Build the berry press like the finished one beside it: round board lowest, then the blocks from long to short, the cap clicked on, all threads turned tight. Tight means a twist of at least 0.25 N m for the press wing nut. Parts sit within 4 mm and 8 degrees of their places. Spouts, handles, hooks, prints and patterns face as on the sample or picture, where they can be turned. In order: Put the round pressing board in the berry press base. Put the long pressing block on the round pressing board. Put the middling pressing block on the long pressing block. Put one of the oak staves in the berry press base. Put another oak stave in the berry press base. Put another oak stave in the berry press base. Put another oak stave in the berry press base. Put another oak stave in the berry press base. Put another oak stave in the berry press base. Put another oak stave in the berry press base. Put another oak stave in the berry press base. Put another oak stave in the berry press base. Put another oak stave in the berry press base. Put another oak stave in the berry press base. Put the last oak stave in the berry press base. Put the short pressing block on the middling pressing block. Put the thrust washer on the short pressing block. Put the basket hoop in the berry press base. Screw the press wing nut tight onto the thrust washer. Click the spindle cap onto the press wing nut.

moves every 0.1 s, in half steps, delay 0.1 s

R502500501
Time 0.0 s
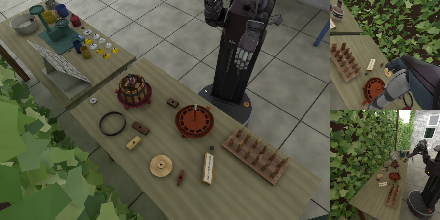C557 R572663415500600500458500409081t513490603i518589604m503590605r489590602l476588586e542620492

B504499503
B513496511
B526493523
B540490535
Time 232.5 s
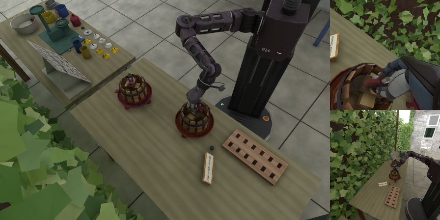C557 R522722398502600497418499442020t511521604i521553606m506554605r491536547l482535543e513665474

Rt503508498i499495498m500497499e501488498
R503500500503500502500t500499500i500501500m500501500
R504500501505500506500t500497500i501502500m500503500e504484488
R510500497501500508500t500496500i500504500m500505500e504486488
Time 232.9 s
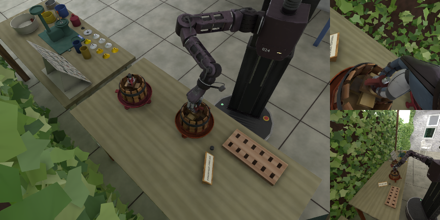C557 R522722398501600498418499442023t511520604i520555606m506555605r491536547l482535543e513663474

R515500491497500510500t501488500i500515499m500513500r500500501l500500501e505484484
R517498478495500509500t501478500i499526499m500524500r500498505l501498503e510486467
R513496464495500509500t502475499i499530498m500532498r500499504l500499503e511486463
R492496451495500506500t501480498m500522499l501498504
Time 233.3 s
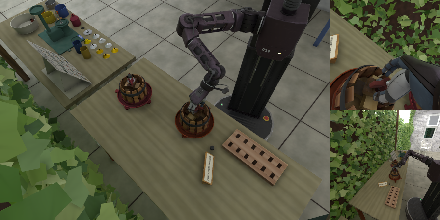C557 R524722395494600496419493442058t512504605i520575606m506574606r491535550l482534545e515660469

R469498446496500505500m500510499r500498503l500500503
R446498458t500496499i500502500r500498503l500500501
R435500480l500500501
R431500510r500500502l500500501
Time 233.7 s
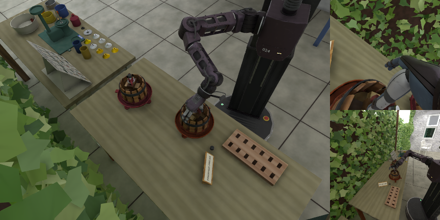C557 R517722386492600495419490442081t514487602i520590604m506590605r491533553l482534548e517660463

R440500535e486500547
R462500556t497502500r500501501
R487498566t495502500r500501501
R517498563t493500500
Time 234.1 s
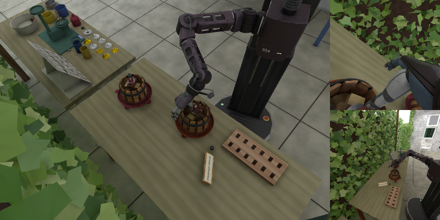C557 R506722392492599494419490443081t517491604i520590604m506590605r491533555l482534549e515661471

R539498548t494498499
R557500524
R564500499t498497498
R558500471t501496498
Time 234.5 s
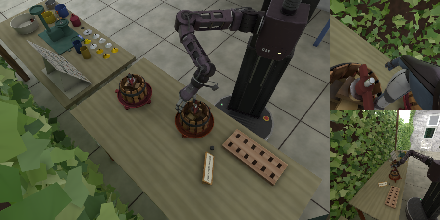C557 R514722401491599494419489443081t509492603i520590604m506590605r491534556l482534549e513662479

R542500449t501497498e516488434
R517498435
R493498431t503499500
R467500441t504501501
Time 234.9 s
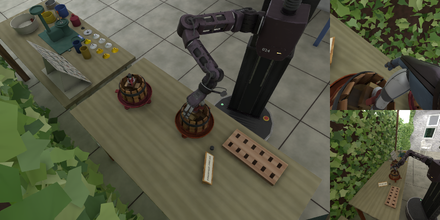C557 R520722390492599494419490442081t508488601i520590604m506590605r491534556l482534549e516660467

R448500460t506503502
R437500487t503504501
R437500512t503504501
R448498541t497505501
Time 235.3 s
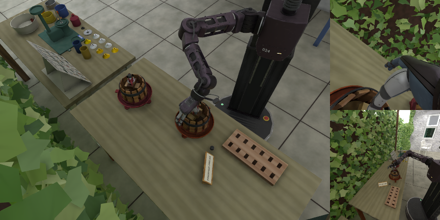C557 R510722383492600495419490442081t514488601i520590604m506590605r491534556l482534549e517661463

R469498560t497504501
R496498568t495504501
R523500566
R549498548e495494536
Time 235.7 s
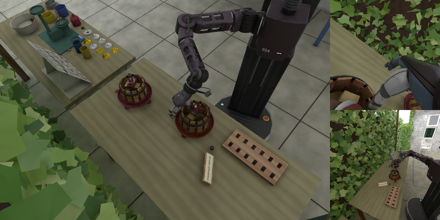C557 R504722395492599494419490443081t513494603i520590604m506590605r491534556l482534549e514663474

R562498528t498499499e501490506
R557500508t500497499e503488490
R544500496t503496499e502498484
R523500493t500497499e501500488
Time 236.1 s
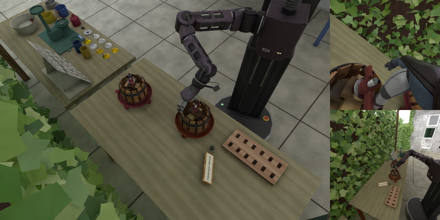C557 R515722400491599494419489443081t510495603i520590604m506590605r491534556l482534549e513661477

Rt501498499e500502497
R503500500t501499500
Rt499500500
Rt500501500
Rt502501500
Rt500501500
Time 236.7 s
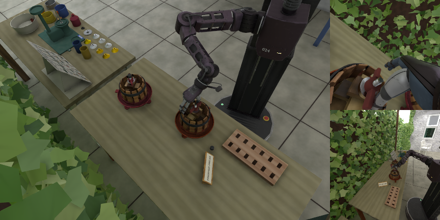C557 R516722399492599494419490442081t510494602i520590604m506590605r491534556l482534549e513662476

hold
Rt502499500
Rt500500501
hold
Rt502500500
Rt502500500
Rt500501500
Rt499500500
Rt501500500
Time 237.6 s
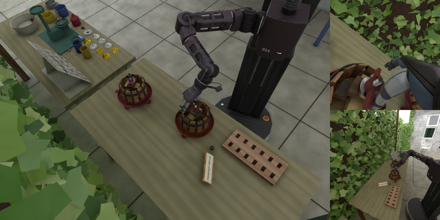C557 R516722399492599494419490442081t509494602i520590604m506590605r491534556l482534549e513662476

Rt502500500
Rt500501500
Rt501500500
Rt502499500
Rt500499500
hold
Rt502500500
Rt500501500
Rt501500500
Rt502499500
Rt500499500
hold
Rt502500500
Rt500501500
Rt501500500
Rt502500500
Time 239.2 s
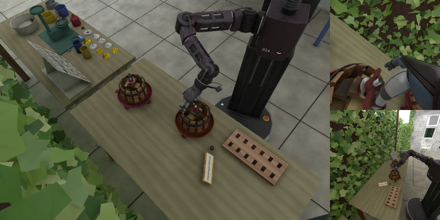C557 R516723399492599494419490442081t510493602i520590604m506590605r491534556l482534549e513662476

Rt500499500
hold
Rt502499500
Rt500501500
Rt501500500
Rt502500500
Rt500499500
hold
Rt502499500
Rt500501500
Rt501500500
Rt502500500
R512498491t500499500
R522498482
R525500461t502499500
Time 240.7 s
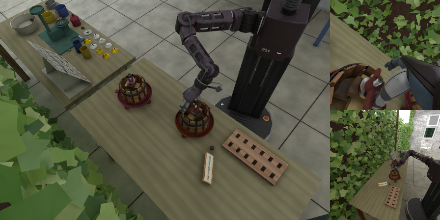C557 R517722399492599494419490442081t510494602i520590604m506590605r491534556l482534549e513662475

R520500442
R499500436t501501500e516492447
R477500439t503501501e515496454
R452498458t500502501e506498482
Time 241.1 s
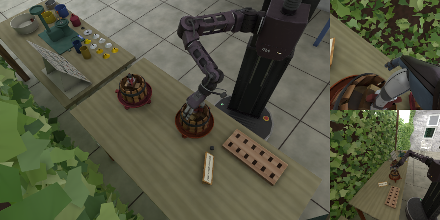C557 R520723389492600494419490442081t509492602i520590604m506590605r491534556l482534549e516661465

R439498481t502502501
R437500512t499503501
R443500537t500503501
R464500556
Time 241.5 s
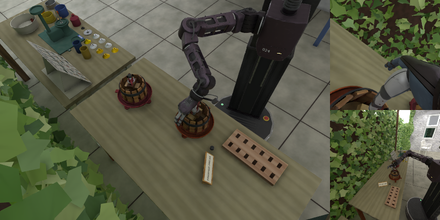C557 R509723384492600494419490442081t512491602i520590604m506590605r491534556l482534549e516661464

R490498565t499502500
R519498563t501500500
R542498553t497499499e494498541
R561500529t497498499
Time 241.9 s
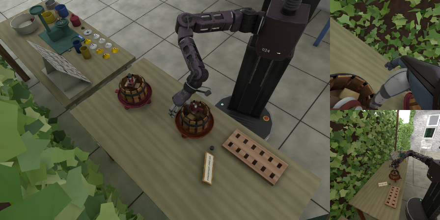C557 R505723396492599494419490443081t513495603i520590604m506590605r491534556l482534549e513663476

R569500505t498498499
R564500476t501498499
R551500454t500498500
R527500440
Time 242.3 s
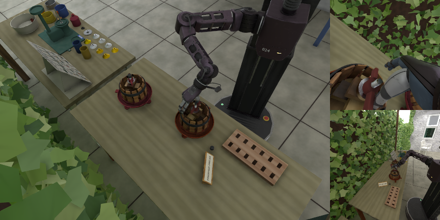C557 R517723398491599494419489442081t510496603i520590604m506590605r491534556l482534549e514662474

R503500434t502499500e518492441
R474498442t502501500
R452498458
R437498484t501502501
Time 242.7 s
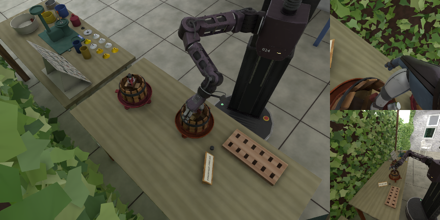C557 R518723386492600495419490442081t509492602i520590604m506590605r491534556l482534549e517661463

R435500508t500503501
R447500535
R464498556t501502500
R491498567t502501500e484502566
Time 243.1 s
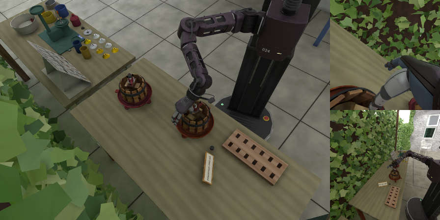C557 R506723386492600494419490443081t512493603i520590604m506590605r491534556l482534549e515662466

R517498566t498500500e489498560
R544500551
R561500532
R559500512t501498499
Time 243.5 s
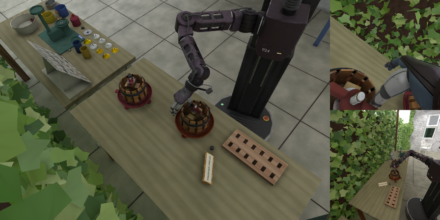C557 R507723398491599494419489443081t512496603i520590604m506590605r491534556l482534549e513662478

R545500497t499498499
R526498492t500498499
Rt501498500
R506498499t500498500
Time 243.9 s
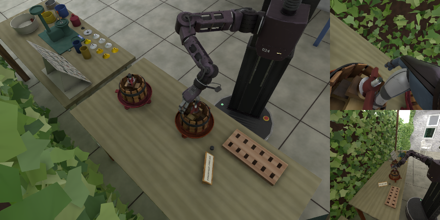C557 R516723399491599494419490442081t510496603i520590604m506590605r491534556l482534549e513662476

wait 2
R503500500
Rt502499500
R503500500t501500500
Rt502499500
Rt501500500
Rt503499500
Rt501499500
